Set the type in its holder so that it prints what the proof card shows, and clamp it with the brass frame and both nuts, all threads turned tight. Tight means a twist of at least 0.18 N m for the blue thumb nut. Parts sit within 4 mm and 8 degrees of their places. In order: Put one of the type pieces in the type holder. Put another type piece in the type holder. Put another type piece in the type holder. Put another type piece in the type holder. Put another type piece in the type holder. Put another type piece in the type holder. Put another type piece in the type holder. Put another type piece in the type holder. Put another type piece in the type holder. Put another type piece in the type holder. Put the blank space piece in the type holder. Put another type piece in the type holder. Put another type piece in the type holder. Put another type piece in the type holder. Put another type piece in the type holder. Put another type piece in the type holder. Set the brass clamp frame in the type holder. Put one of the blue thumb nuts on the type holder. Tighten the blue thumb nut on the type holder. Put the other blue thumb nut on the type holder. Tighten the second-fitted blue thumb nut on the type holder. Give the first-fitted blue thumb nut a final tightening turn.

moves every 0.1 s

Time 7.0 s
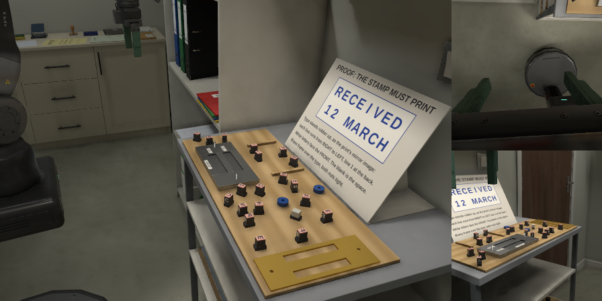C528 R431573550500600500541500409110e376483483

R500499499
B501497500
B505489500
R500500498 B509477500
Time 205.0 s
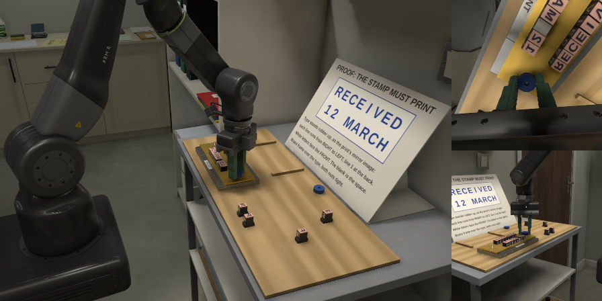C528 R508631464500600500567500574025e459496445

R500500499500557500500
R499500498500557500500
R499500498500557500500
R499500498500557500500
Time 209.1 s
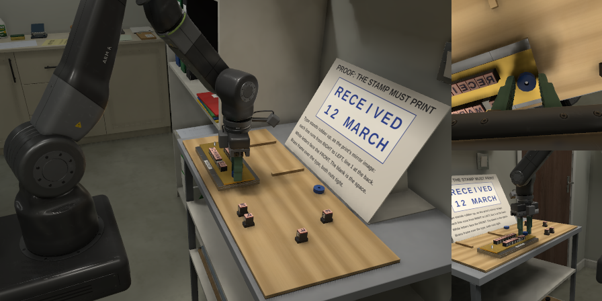C528 R508631464500600500519500402034e459496445

R500499499500443500500
R499499499500443500500
R499499500500443500500
R499500499500444500500
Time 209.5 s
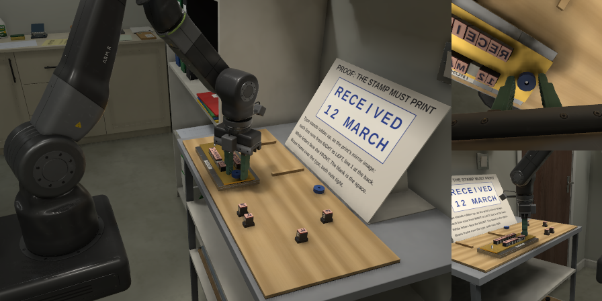C528 R508631463500600500586500449034e459496445

R499500499500444500500
R499499499500443500500
R500499500500443500500
R500499500500443500500
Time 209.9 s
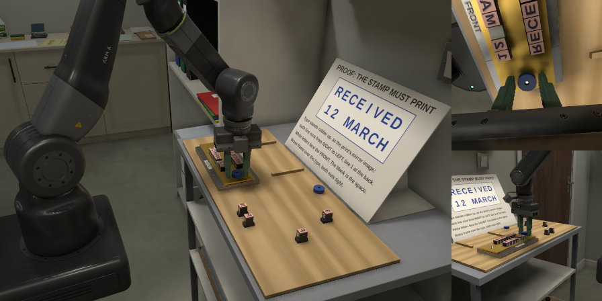C528 R508631463500600500596500529034e459496445

R499500499500443500500
R499500499501443500500
R499499499501443500500
R499499499500443499500
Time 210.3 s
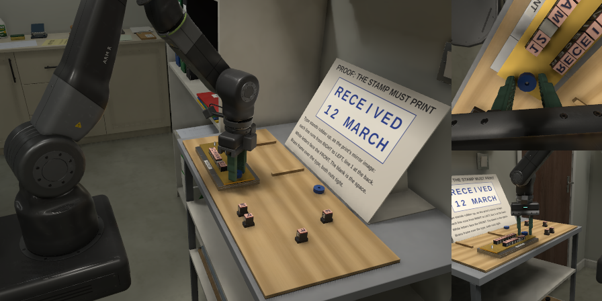C528 R508631463499600500542500591034e459496445

R499499499500443499500
R499500500500443500500
R500499500500447500500
R500499500500467500500
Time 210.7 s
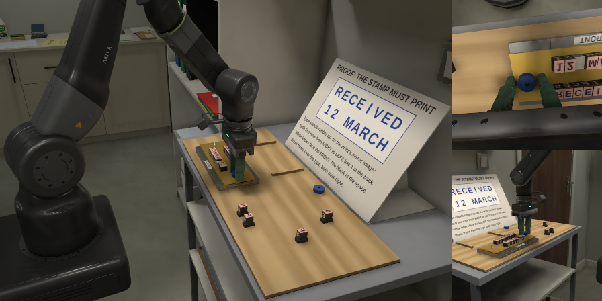C528 R508631463500600500463500593034e459496445

R499499499500488500500
R499500499500498500500
hold
R499499499501501500482
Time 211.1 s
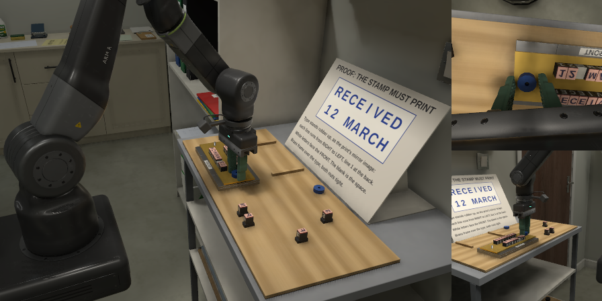C528 R508631463500600500453500588034e459496445

R499499499501504500500
R499499499500510500500
R500500499500528500500
R500500499500546500500
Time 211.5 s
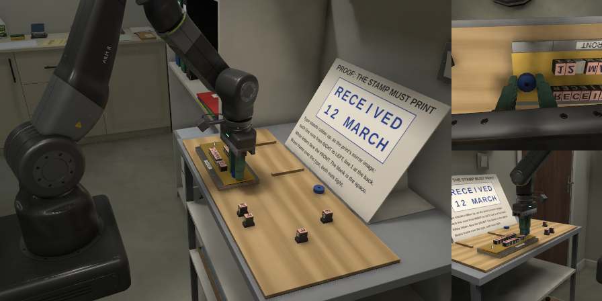C528 R508631463500600501471499596026e459496445

R500500499500555500500
R500500499500557500500
R500500499500557500500
R500500499500557500500
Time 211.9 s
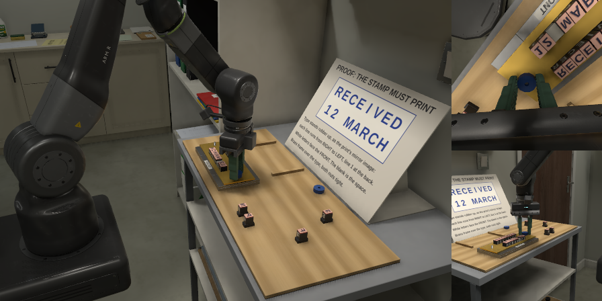C528 R508631464500600501550499587026e459496445

R500500499500557500500
R500500498500557500500
R500500498500557500500
R499500498500557501500
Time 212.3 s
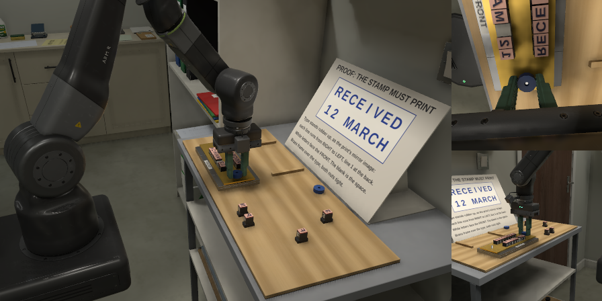C528 R508631464500600501598499521026e459496445

R499500498500557501500
R499500498500557500500
R499500498500557500500
R499500499500557500500
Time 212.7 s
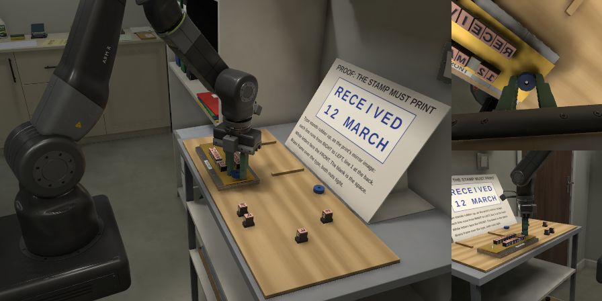C528 R508631463500600501581500442025e459496445

R500500500500557501500
R500500500500557501500
R500500499500557500500
R500500499500557500500
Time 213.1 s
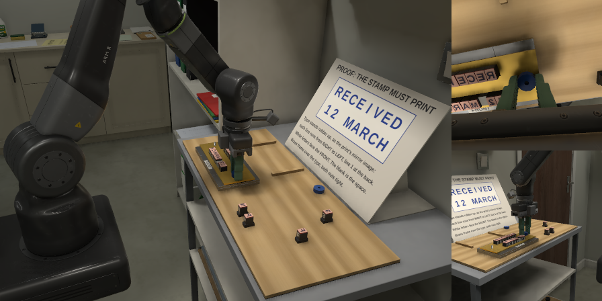C528 R508631464500600500511500401025e459496445

R500500499500557500500
R500500499500557500500
R500500499500557500500
R500500499500557500500
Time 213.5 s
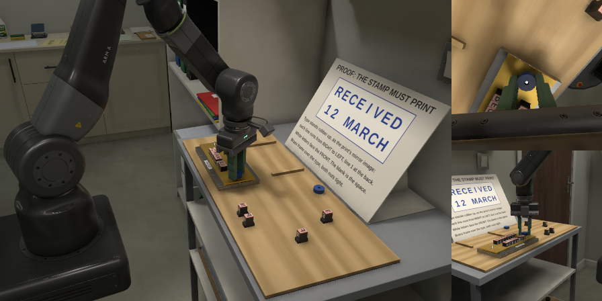C528 R508631464500600500434500425025e459496445

R500500498500557500500
R500500498500557500500
R499500498500557500500
R499500498500557500500
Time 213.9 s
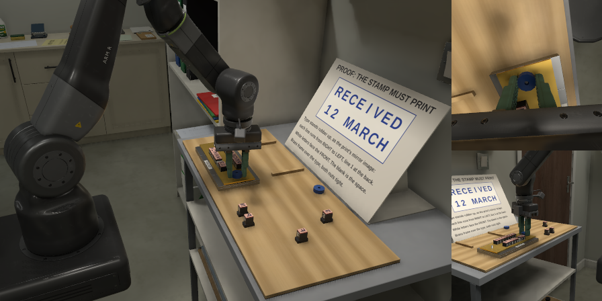C528 R508631464500600500400500499025e459496445

R499500498500557500500
R499500498500553500500
R499500498500534500500
hold
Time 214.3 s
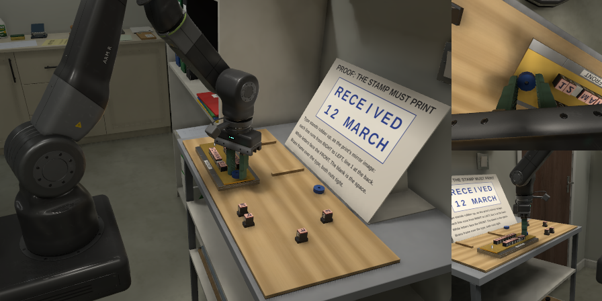C528 R508631464500600500423500564025e459496445

R499500498500502500500
hold
R499500498500500500512
hold
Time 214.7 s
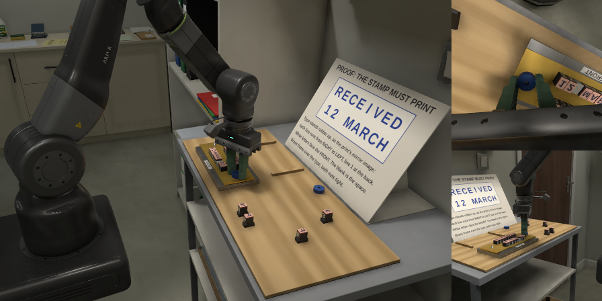C528 R508631464500600501425499566025e459496445

hold
hold
R499498500
R499493500
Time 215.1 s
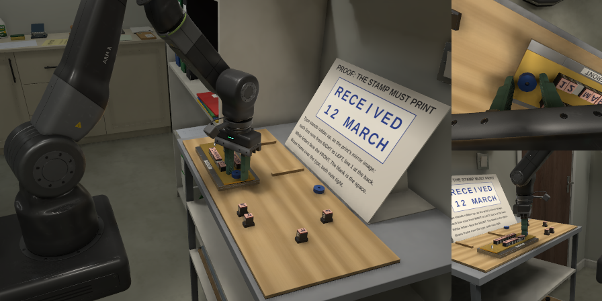C528 R508631463500600501425500566037e459496445

R499487499500499500500
R500485499500497500500
R502487499500494500500
R508492498500485500500
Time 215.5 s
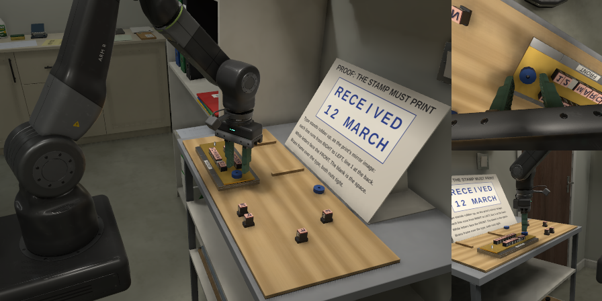C528 R509625463500600500420500560037e456494442

R514497497500475500500
R520499496500465500500
R524499495500457499500
R526500494500452499500
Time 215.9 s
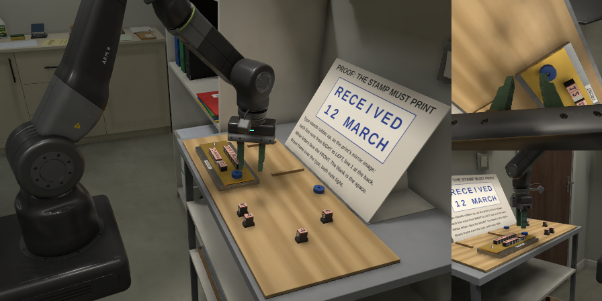C528 R518625462500600500400500510037e461495442

R527500494500451500500
R527499495500452500500
R527499495500452500500
R526499495500451499500
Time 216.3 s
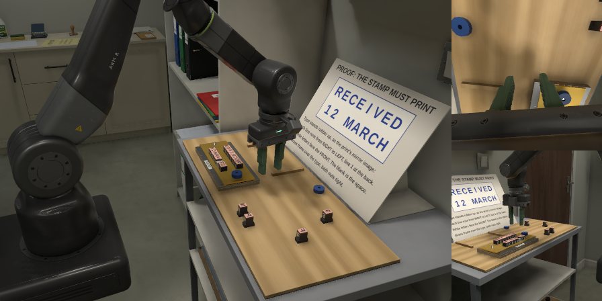C528 R530625460500600500418500442037e468499442

R526500494500451499500
R526500494500452499500
R527500494500452500500
R527500495500451500500
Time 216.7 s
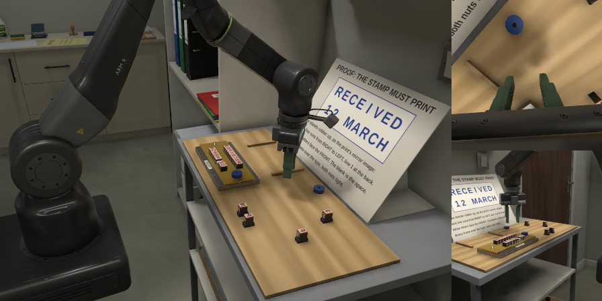C528 R542625457500600501476500403037e474503441

R526500495500451500500
R526500495500452499500
R526501495500453499500
R524502495500456499500
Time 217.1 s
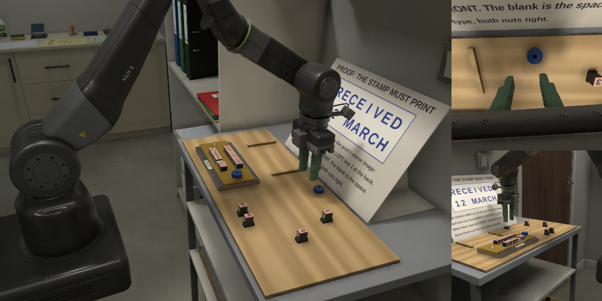C528 R553626455500600501544500410037e481508441

R521502496500460500500
R515502496500471500500
R510501498500481499500
R504500499500491499500
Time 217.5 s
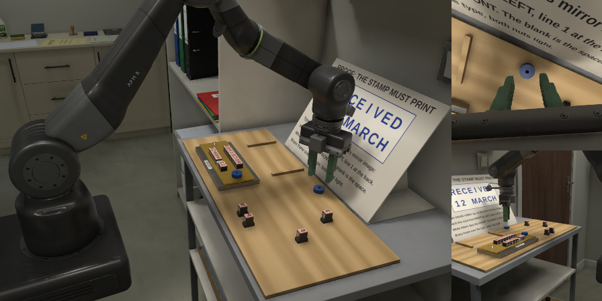C528 R559627454500600501575500434037e486512440

R501499500500497500500
hold
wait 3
R498499500
hold
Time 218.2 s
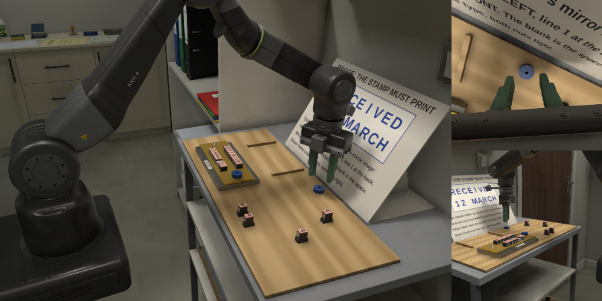C528 R559627454500600501575501434037e486512440

hold
hold
R499505500
R499511500
R500517500
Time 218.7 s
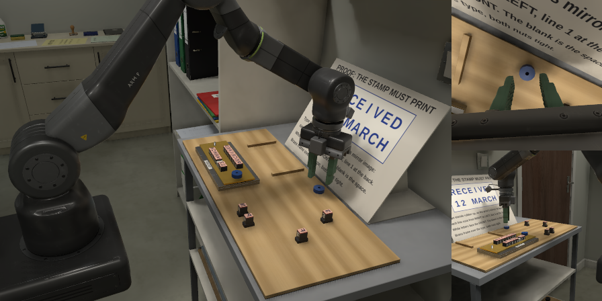C528 R559629454500600501575501434037e487513441

R500520500
R499517500
R499511500
R498505499
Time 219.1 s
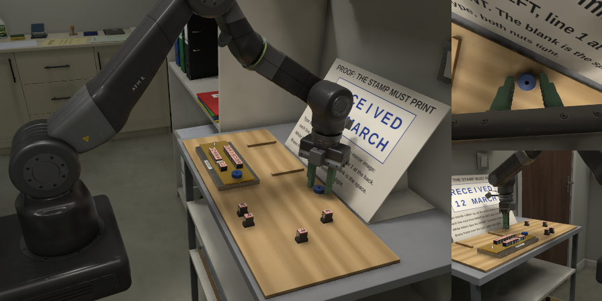C528 R559636454500600501575501434037e490517442

hold
hold
hold
R500499500500500500479
hold
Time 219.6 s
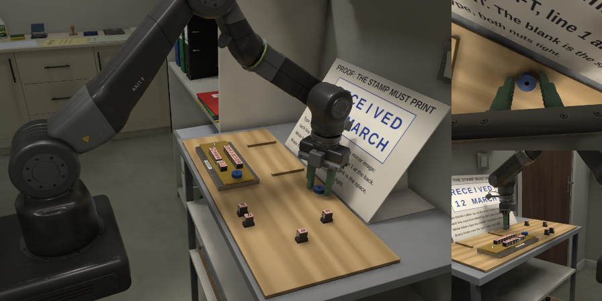C528 R559637454500600501575501434037e490517442

hold
hold
hold
hold
R499498500
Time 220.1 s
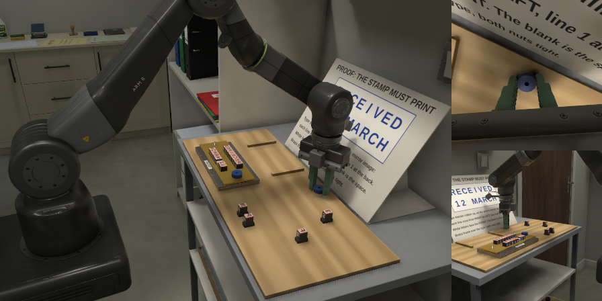C528 R559637454500600501575501434027e490517442

R499492500
R498485500
R497479501500498499500
R494476503500494500500
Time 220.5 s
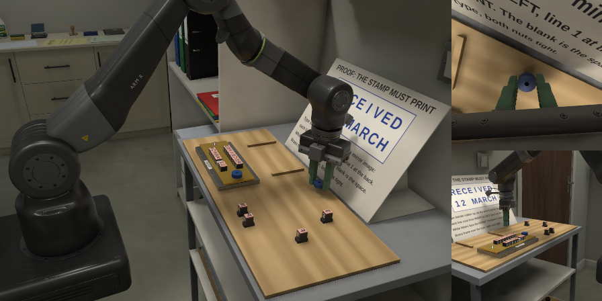C528 R559632454500600501576500435027e488514441

R488478509499485500500
R482484515500475500500
R473491522500464500500
R467496527500456500500
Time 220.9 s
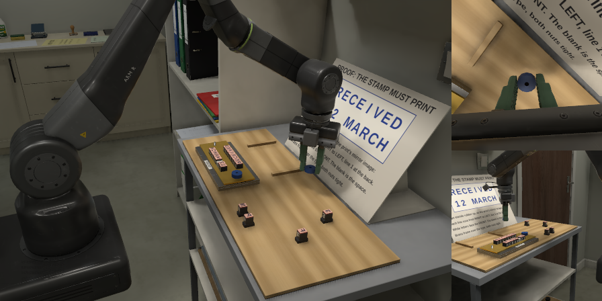C528 R552625460500600500594500465027e481509443

R464499529500453500500
R464499529500452500500
R464500529500452500500
R464499529500452500500
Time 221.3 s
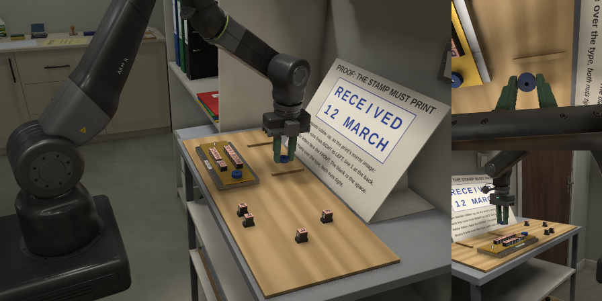C528 R537625473500600500594500534027e472504449

R464499529500452500500
R464499529500452500500
R464500528500452501500
R465500528500452501500
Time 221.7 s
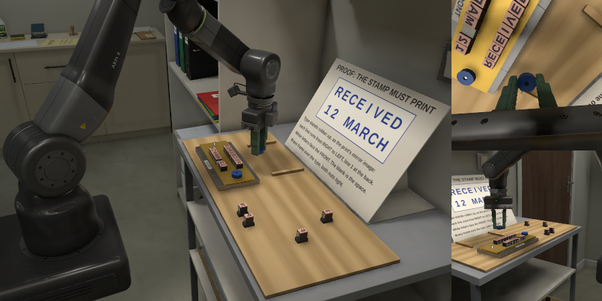C528 R522625486500600499549500587026e463502454

R465500528501452500500
R464500528501452500500
R464501528500452500500
R465501528500452500500
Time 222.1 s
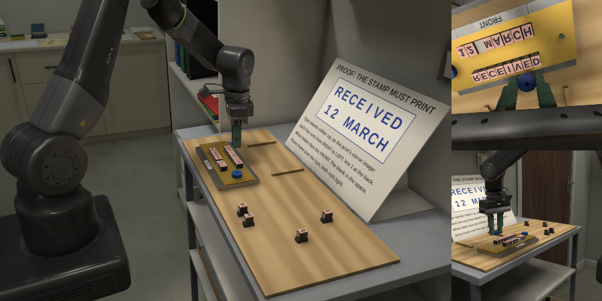C528 R507625498501600500480500598026e455500459

R467502526500455501500
R471502523500461501500
R479502517500471500500
R486501510501482500500
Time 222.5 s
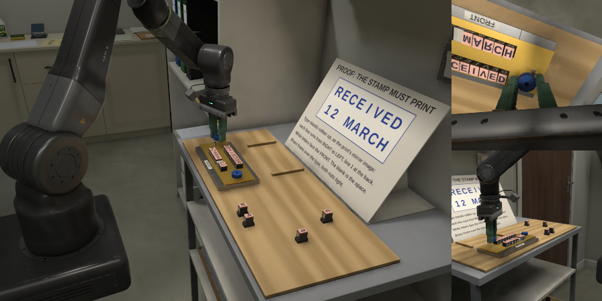C528 R495626508501600499430501572026e448501464

R493500503501491501500
R498499500
R500499499500500500500
hold
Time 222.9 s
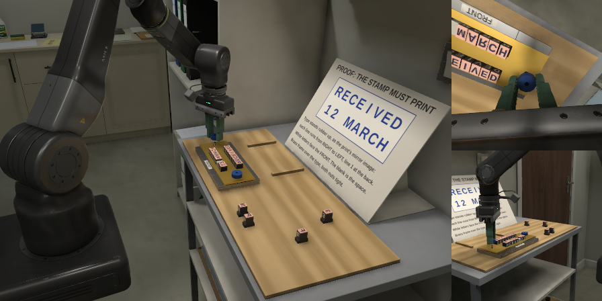C528 R493627510500600500425500566026e448501465

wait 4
R500499498
hold
hold
hold
R499500498
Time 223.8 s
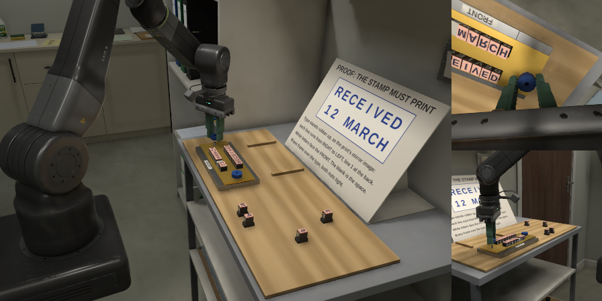C528 R493627509500600500425500566026e448501465

R499502498
R499504498
R499505498
R499505499
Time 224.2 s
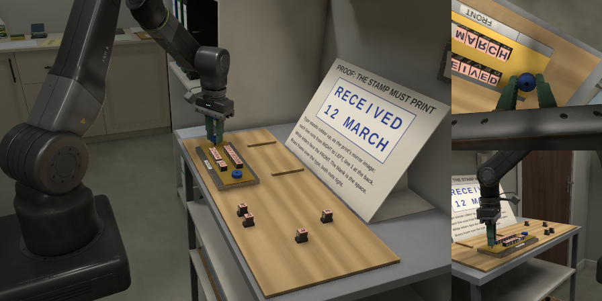C528 R493628509500600500425500566026e448501465

R499505499
R500505499
R500503499
hold
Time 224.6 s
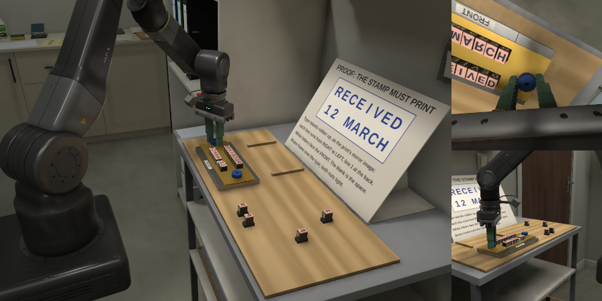C528 R493630509500600500425500566026e449502466

hold
R499500499500503500500
R499500499500510500500
R499500499501528500500
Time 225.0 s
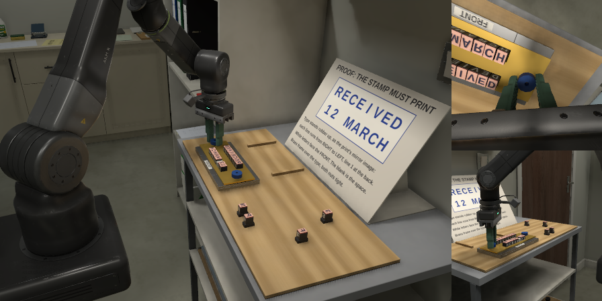C528 R493630509500600500429500571026e449502467

R500500499501546500500
R500500499500555500500
R500500498500557500500
R500500498500557500500
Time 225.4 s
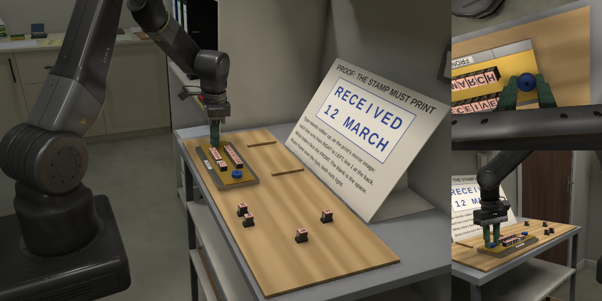C528 R493630509500600500495500600026e449502466

R500500498500557500500
R500500498500557500500
R499500498500557500500
R499500498500557500500
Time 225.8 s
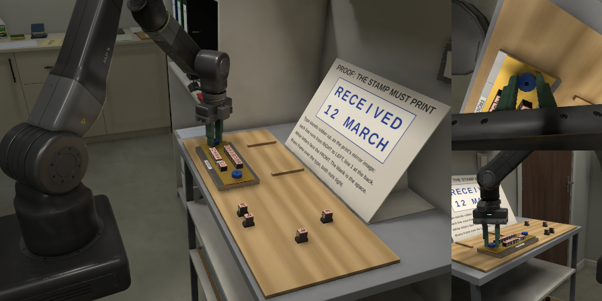C528 R493630509500600500571500570026e449502466

R499500498500557500500
R499500498500557500500
R499500498500557500500
R499500498500557500500
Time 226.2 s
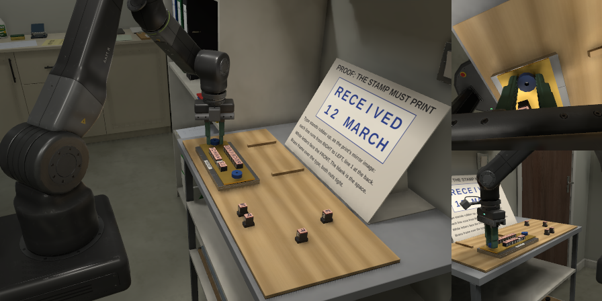C528 R493630509500600500600500494026e449502466

R499500498500557500500
R499500498500557500500
R499500498500557500500
R499500498500557500500
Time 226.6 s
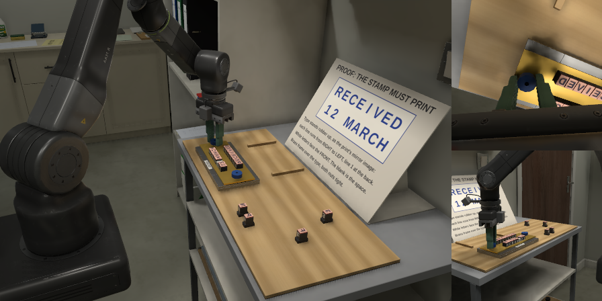C528 R493630509500600500563500422026e449502467

R499500498500557500500
R499501498500556500500
R499501498500556500500
R499501498500557500500
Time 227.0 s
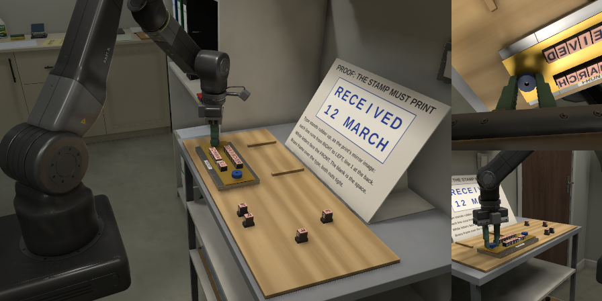C528 R493631509500600500485500401026e449502467

R499501498500557500500
R499501498500557500500
R499501499500557500500
R499501499500557500500
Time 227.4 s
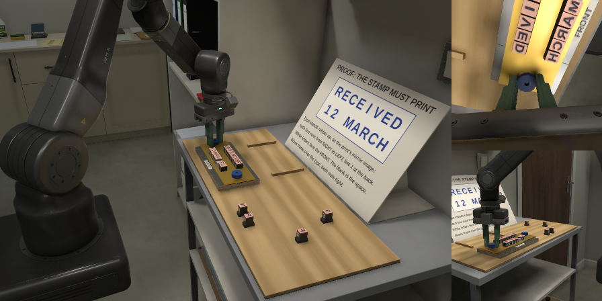C528 R493631509500600500416500445026e449502467

R499501499501557500500
R499501499501557499500
R499501499500553500500
R499501499500534500500
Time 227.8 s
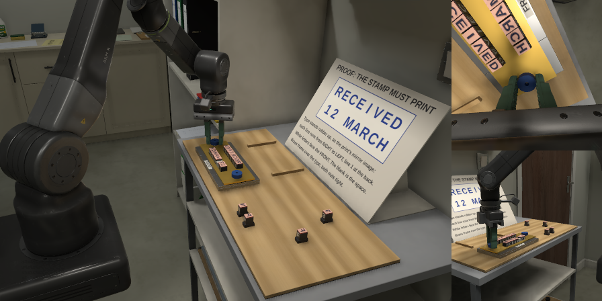C528 R493631509500600500403500523026e449502467

R499501499500513500500
hold
hold
R500499499500500500500
hold
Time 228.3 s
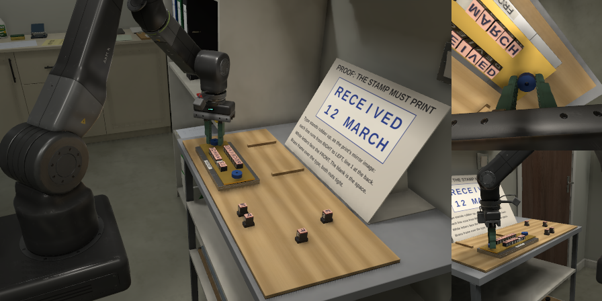C528 R493631509500600500406500535025e449502467

hold
hold
R499500499500496500510
R499500499500489500508
R499500499500471500500
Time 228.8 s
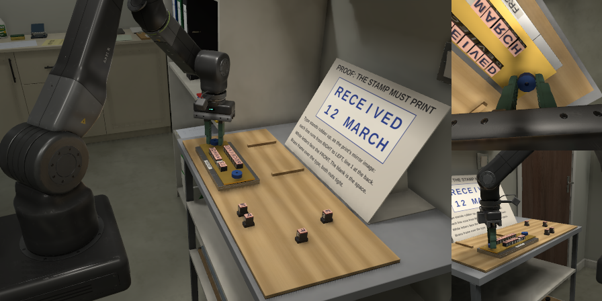C528 R493631509500600500403500523025e449502467

R499500499500454500500
R499500499500445500500
R500500499500443500500
R500499499500443500500
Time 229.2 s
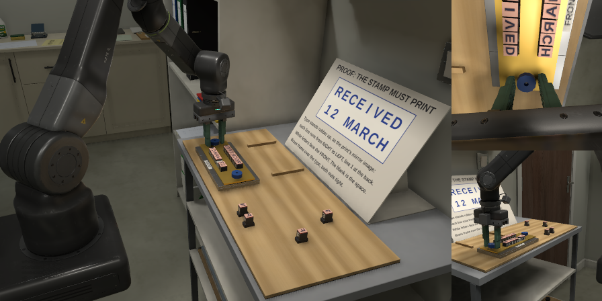C528 R493631509500600500416500446033e449503467

R500499499500443500500
R499499498500443500500
R499499498500443500500
R500499499500443500500
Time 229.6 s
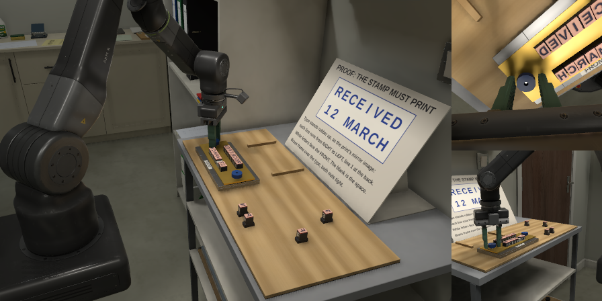C528 R493631509500600500483500401033e449502467

R500499499500443500500
R500500499500443500500
R499499499500444500500
R499499499500444500500
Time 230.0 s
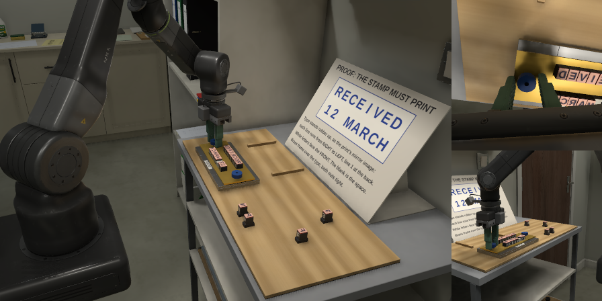C528 R493631509500600500562500421033e449502467

R499499499500443500500
R500499498500443500500
R500499498500443500500
R500499499500443500500
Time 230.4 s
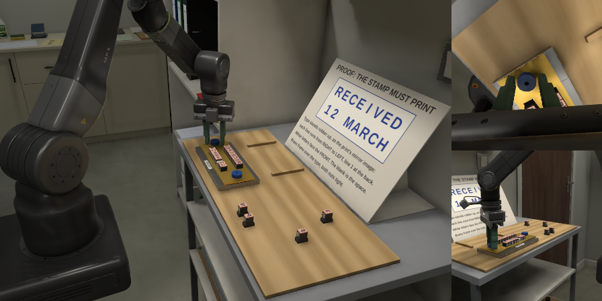C528 R493631509500600500600500493033e449502467

R499500499500443500500
R499500499500443500500
R499499499500443500500
R500499499500443500500
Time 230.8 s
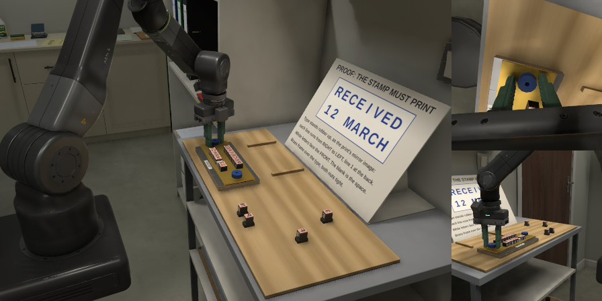C528 R493631509500600500572500570033e449503467

R500499499500443499500
R500499499500443499500
R499499499500443500500
R499499499500443500500
